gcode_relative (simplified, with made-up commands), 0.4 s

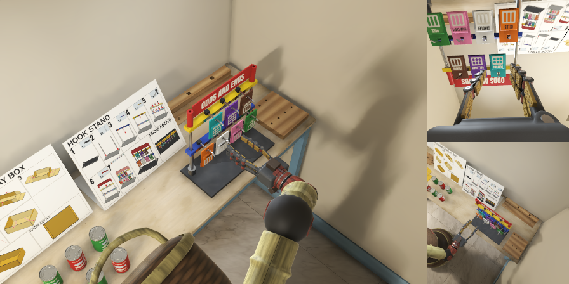R 559 -337 244, 98 22 1, -22 98 0, 62. Base. Camera -220 281 1481, 53 -35 -78, -54 -84 1

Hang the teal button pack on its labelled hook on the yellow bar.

G91 G1 X-34.2 Y-7.4 Z0.0
